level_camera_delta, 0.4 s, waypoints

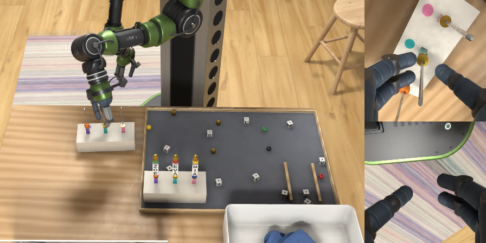R -208 1554 1721, 0 100 0, -62 0 -78, 27, tips 0 -23 145, 12 22 147, -12 22 147. L -212 1169 1105, 0 100 0, 48 0 -88, 21, tips 0 20 146, 12 -18 147, -12 -18 147. Base. Camera 2102, 2 73 68, 100 -2 0

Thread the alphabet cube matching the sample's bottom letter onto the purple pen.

R500500500500500500499t500500500i500500500m500500500 L508424498500500500504t500502500i500498500m500498500 B500500500
